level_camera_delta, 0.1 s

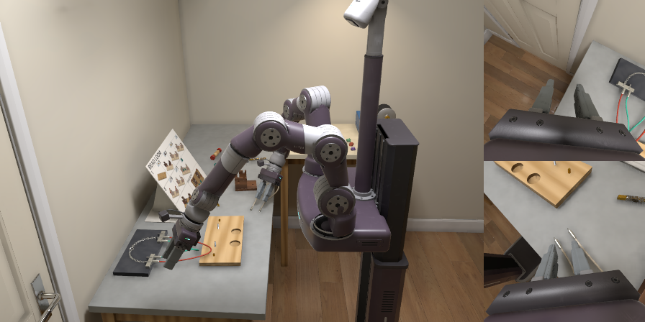R 47 972 1676, -43 77 -47, -74 0 68, 29. L -251 814 1054, -54 82 -18, -23 6 97, 41. Base. Camera 1021, -2 43 90, 100 4 0

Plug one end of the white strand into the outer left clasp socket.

R500504497 L500500500500500500500 B500500500
